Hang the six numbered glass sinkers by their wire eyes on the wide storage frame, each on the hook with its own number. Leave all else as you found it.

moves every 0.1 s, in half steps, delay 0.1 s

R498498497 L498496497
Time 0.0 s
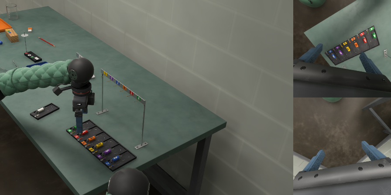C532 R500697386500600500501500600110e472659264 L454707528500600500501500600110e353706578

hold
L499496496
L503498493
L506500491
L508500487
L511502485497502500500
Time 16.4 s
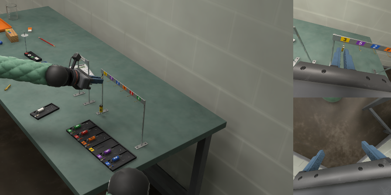C532 R500697386500600500501500600110e472659264 L465698592572538559563500423010e299669560

hold
hold
hold
hold
hold
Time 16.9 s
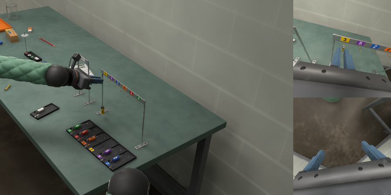C532 R500697386500600500501500600110e472659264 L465698592572538559563500423010e299669560

hold
hold
hold
hold
hold
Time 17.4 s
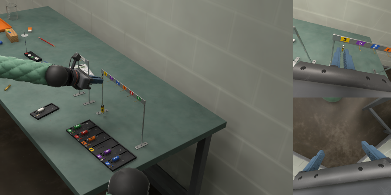C532 R500697386500600500501500600110e472659264 L465698592572538559563500423010e299669560

hold
L494496495
L491496491498500501500
L485496486495498506500
L480496482491498511500e502480496
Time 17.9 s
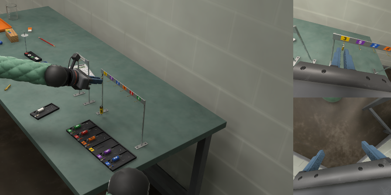C532 R500697386500600500501500600110e472659264 L464698591572539558563500423010e298668559

L478498474487500517500
L480498465481500521500
L487500458476500528500
L493500453473500534500
L502502449470500537500e561466515
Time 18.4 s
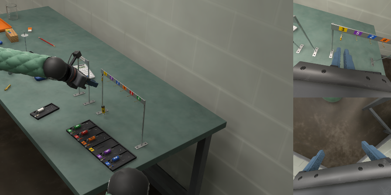C532 R500697386500600500501500600110e472659264 L460699583561561551564500423010e299658556

L510504446468498538500e573486529
L513506443465490537500e590494536
L513504443464478536500
L515504442461462535500
L516504444461446531500
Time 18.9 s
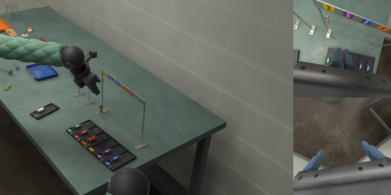C532 R500697386500600500501500600110e472659264 L463701569532589532572499431010e316652561

L514504445459430525500
L512504445460418519500e596512524
L508504443464408511500e574502513
L509506441472402506500e555496507
L509510441480402500500e540490501
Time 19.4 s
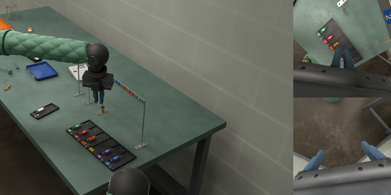C532 R500697386500600500501500600110e472659264 L467703555501600508600499495010e339652567

L511518443488404497500e531480495
L511526440493404497500e529472492
L513534439497400500500e538462487
L514544438499400498500e544460486
L514548438499400498500e547458483
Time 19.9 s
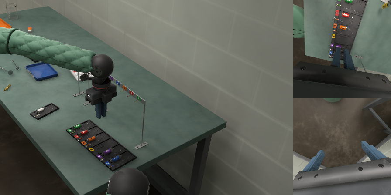C532 R500697386500600500501500600110e472659264 L470710540500600500567500574010e346645564

L513554439499402498500e553458481
L513554443500404500500e558456478
L511554450500404500500e561456475
L510554456499406498500e560458474
L508550467500414497500e558462475
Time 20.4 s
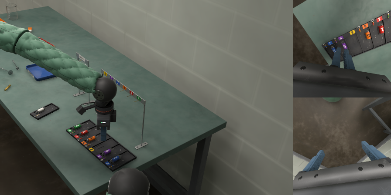C532 R500697386500600500501500600110e472659264 L474725525499600500485500599010e357631558

L505546476499424498500e555468477
L502536486499440498500
L500526493500456500500
L499516496500474500500
L499508496499486498500
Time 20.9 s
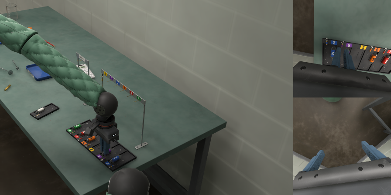C532 R500697386500600500501500600110e472659264 L476736521500600500434500575010e367622551

hold
hold
L497496500
hold
hold
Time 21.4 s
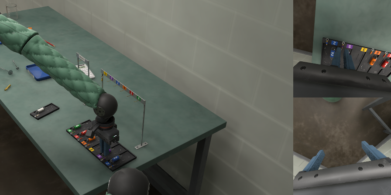C532 R500697386500600500501500600110e472659264 L476737521500600499431501573010e367622551

hold
hold
hold
hold
L498502497
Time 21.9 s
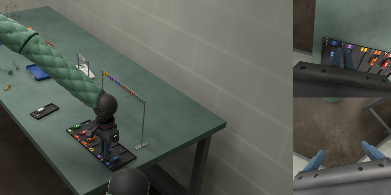C532 R500697386500600500501500600110e472659264 L476737521500600499431501573010e367622551

L498510497
L499520498
L497524500
L497522500503500500500
L496514498
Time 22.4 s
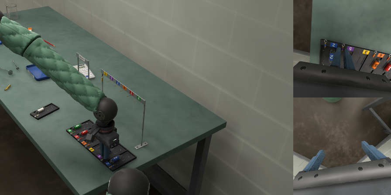C532 R500697386500600500501500600110e472659264 L476742521500600500431500573010e369624552

L498506497
L499500498
hold
L499498498500500500497
hold
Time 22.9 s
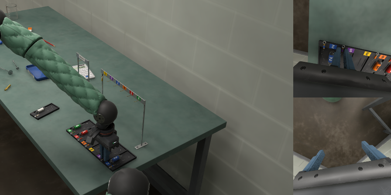C532 R500697386500600500501500600110e472659264 L476744521500600500431500573010e371624552

hold
L497496500500500500497
hold
hold
hold
